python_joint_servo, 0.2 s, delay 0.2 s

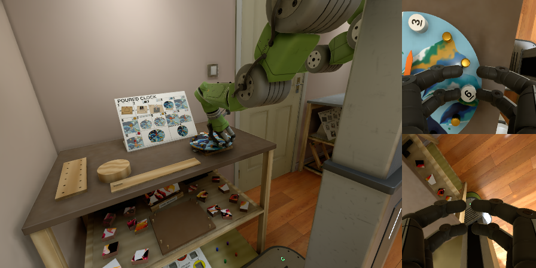R joints 18 -32 87 48 133 130 -121, 438 -315 1005, 0 0 -100, -57 -82 0, 5, tips 18 -11 131, 18 10 131, -18 11 131, -18 -11 130. L joints -8 -44 68 63 52 -99 43, 378 66 884, 4 -37 -93, -99 -12 0, 16, tips 18 17 130, 18 -16 131, -18 -18 132, -18 17 132. Torso joints 842. Base. Camera -230 537 1211, 81 -47 -34, -51 -86 -5
right.servo_j([0.316, -0.551, 1.520, 0.839, 2.316, 2.275, -2.108])
right.gripper.move(0.005)
right.move_thumb(0.018, -0.011, 0.131)
right.move_index(0.018, 0.010, 0.131)
right.move_middle(-0.018, 0.011, 0.131)
right.move_ring(-0.018, -0.011, 0.130)
left.servo_j([-0.133, -0.762, 1.181, 1.106, 0.900, -1.725, 0.747])
left.gripper.move(0.016)
left.move_thumb(0.018, 0.017, 0.130)
left.move_index(0.018, -0.016, 0.131)
left.move_middle(-0.018, -0.018, 0.132)
left.move_ring(-0.018, 0.017, 0.132)
torso.move(0.842)
base.move(0.000, 0.000, 0.000)

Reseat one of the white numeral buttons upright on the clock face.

right.servo_j([0.311, -0.552, 1.520, 0.839, 2.316, 2.274, -2.111])
right.gripper.move(0.002)
right.move_thumb(0.018, -0.008, 0.131)
right.move_index(0.018, 0.007, 0.131)
right.move_middle(-0.018, 0.008, 0.131)
right.move_ring(-0.018, -0.008, 0.130)
left.servo_j([-0.132, -0.760, 1.179, 1.105, 0.900, -1.721, 0.745])
left.gripper.move(0.017)
left.move_thumb(0.018, 0.016, 0.130)
left.move_index(0.018, -0.016, 0.130)
left.move_middle(-0.018, -0.014, 0.131)
left.move_ring(-0.018, 0.014, 0.131)
